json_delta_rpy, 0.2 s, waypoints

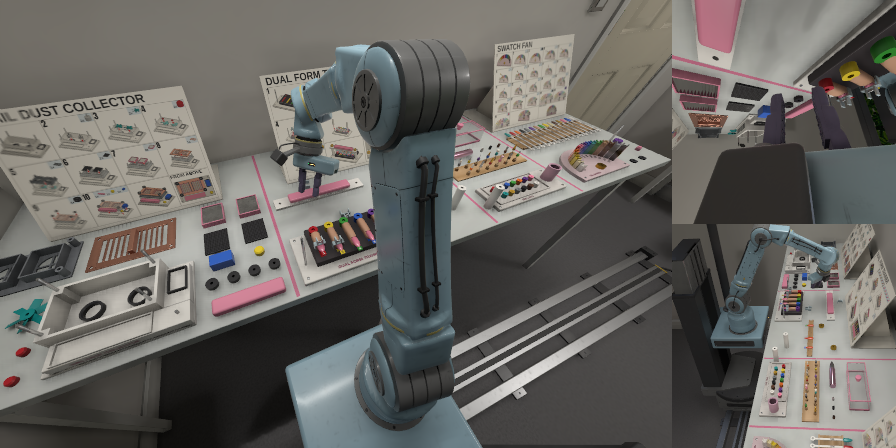R 490 44 94, -28 28 -92, -72 -69 1, 28. Base. Camera 12 155 501, 61 -26 -75, -38 -92 0

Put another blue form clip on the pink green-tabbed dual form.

{"arm": {"position": {"x": 39.3, "y": 2.6, "z": -6.2}, "rotation": {"roll": -9.6, "pitch": -9.2, "yaw": -14.5}}}
